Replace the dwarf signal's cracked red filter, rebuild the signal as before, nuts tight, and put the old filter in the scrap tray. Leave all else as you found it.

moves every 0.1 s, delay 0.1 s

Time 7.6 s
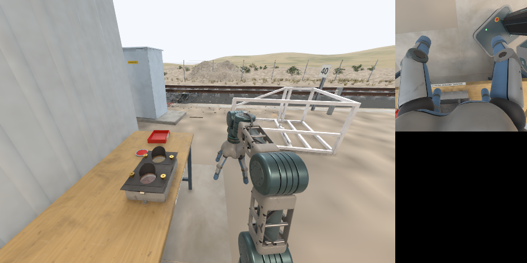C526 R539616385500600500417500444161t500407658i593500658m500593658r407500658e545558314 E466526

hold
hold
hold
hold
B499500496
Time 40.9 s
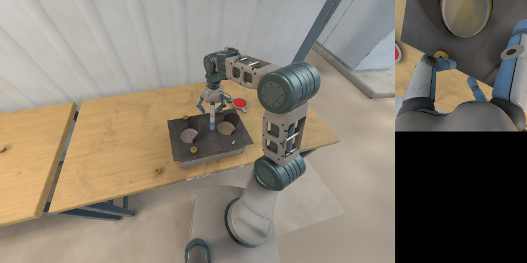C555 R517636375501600501400501500042t500474654i624500638m500535658r376500638e552551315 E507555

R528501496t500491504
R521501510t500489504
R509500520t500491503
R493500523t500497501
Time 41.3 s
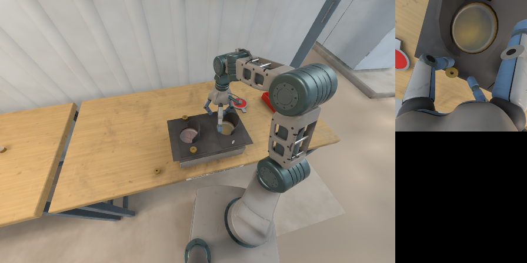C555 R524636377500600500400500501051t500465658i624500638m500535658r376500638e555550313 E507555

R483500522t500501500
R477500514t500504499
R475499504t500507498
R481499490t500508498
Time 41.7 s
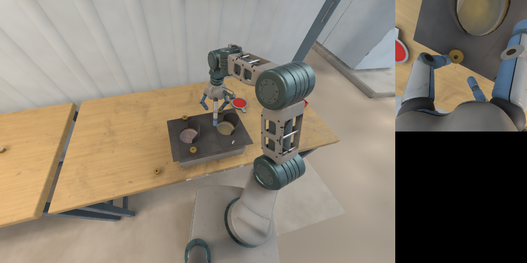C555 R516636384500600500400500500054t500462659i624500638m500535658r376500638e548554321 E507555

R493499479t500507498
R508500474
R520500475
R527501484t500495502
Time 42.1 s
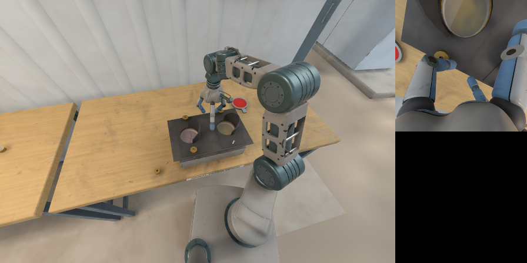C555 R517635376501600501400501500041t500475654i624500638m500535658r376500638e552551315 E507555

R528501495t500490503
R521501510t500488504
R509501520t500489503
R494500523t500495501
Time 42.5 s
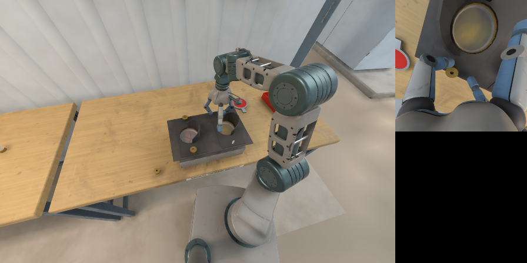C555 R525636378500600500400500501052t500464658i624500638m500535658r376500638e554551315 E507555

R482500522t500499500
R477500514t500503499
R475500503t500507499
R482499489t500508498
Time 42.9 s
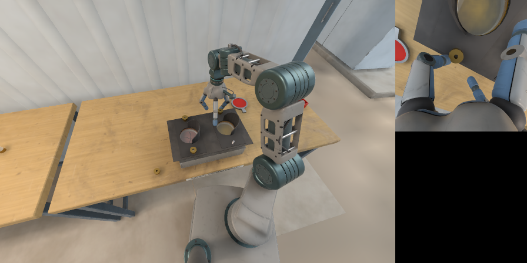C555 R517636384500600500400500501055t500461658i624500638m500535658r376500638e548554321 E507555

R492499479t500507498
R508499474
R520500475
R527501484t500495502
